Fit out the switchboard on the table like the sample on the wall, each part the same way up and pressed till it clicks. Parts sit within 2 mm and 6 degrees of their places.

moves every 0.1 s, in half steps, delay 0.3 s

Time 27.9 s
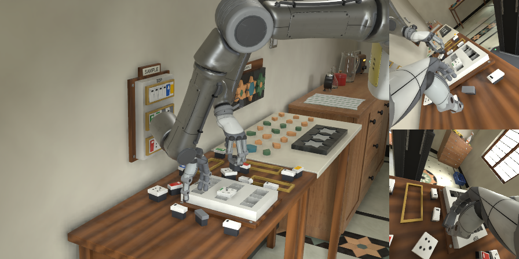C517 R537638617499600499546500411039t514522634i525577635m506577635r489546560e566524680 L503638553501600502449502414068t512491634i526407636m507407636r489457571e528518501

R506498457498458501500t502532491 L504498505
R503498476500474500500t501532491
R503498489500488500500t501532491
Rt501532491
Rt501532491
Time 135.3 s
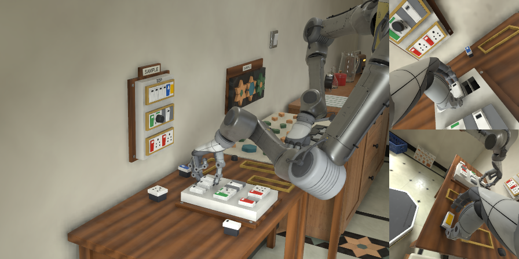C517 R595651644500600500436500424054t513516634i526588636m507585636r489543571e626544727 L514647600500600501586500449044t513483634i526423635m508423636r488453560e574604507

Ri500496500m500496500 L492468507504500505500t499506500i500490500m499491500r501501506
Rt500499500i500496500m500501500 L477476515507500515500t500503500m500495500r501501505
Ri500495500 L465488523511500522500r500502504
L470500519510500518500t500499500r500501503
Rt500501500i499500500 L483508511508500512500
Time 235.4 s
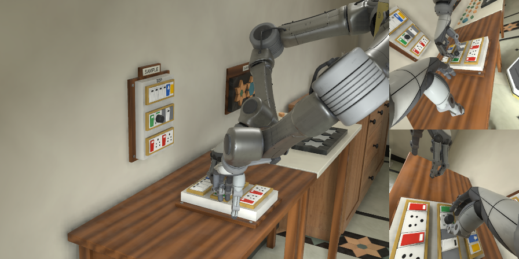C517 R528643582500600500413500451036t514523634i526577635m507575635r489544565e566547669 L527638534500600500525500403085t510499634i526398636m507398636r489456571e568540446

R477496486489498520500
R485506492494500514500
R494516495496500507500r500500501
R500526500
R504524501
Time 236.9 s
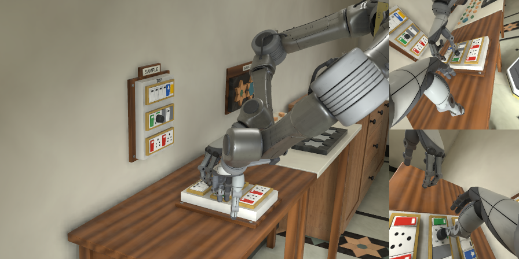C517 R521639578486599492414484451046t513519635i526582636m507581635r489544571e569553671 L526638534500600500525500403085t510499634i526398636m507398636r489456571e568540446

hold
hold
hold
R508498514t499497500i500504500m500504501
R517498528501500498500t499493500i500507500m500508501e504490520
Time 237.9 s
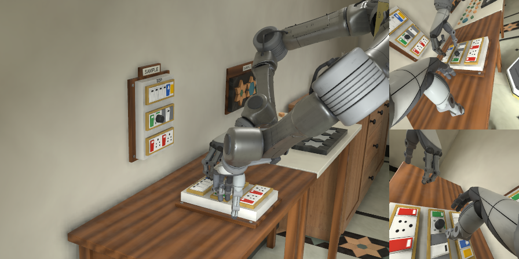C517 R525637586486599492414484451062t512512634i526590636m507590635r489544571e571550677 L527638534500600500525500403085t510499634i526398636m507398636r489456571e568540446

R556498611507500488500e544452577
R556498609507500489500e551458572
R553498601505500490500e553462566
R544500583504500493500e547472551 L502498501
R533502561503500495500e533478534
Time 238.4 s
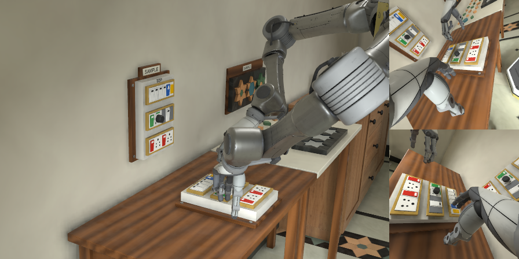C517 R541637618496600498413495451086t510500634i526602636m507602635r489544571e585540703 L527638534500600500525500403085t510499634i526398636m507398636r489456571e568540446

R519504536e518488518
R509506516501500498500e506498505
Re500500500
hold
hold
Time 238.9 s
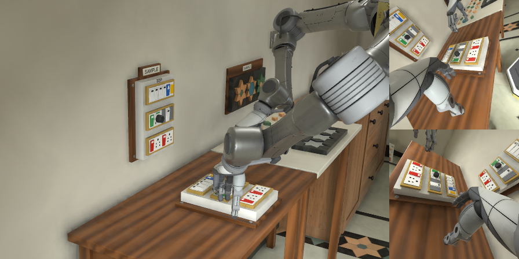C517 R548638632499600500413499451086t510500634i526602636m507602635r489544571e593536711 L527638534500600500525500403085t510499634i526398636m507398636r489456571e568540446

hold
hold
hold
hold
hold
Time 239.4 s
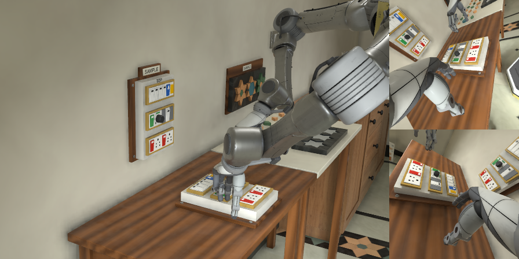C517 R548638632500600500413500451086t510500634i526602636m507602635r489544571e594536711 L527638534500600500525500403085t510499634i526398636m507398636r489456571e568540446

hold
hold
hold
hold
hold
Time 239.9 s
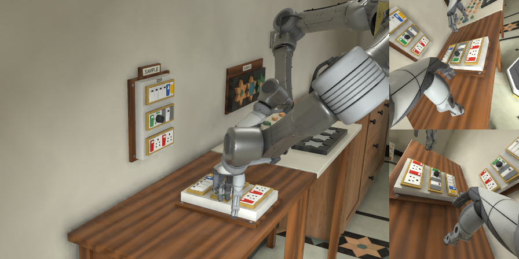C517 R548638632500600500413500451086t510500634i526602636m507602635r489544571e594536711 L527638534500600500525500403085t510499634i526398636m507398636r489456571e568540446

done
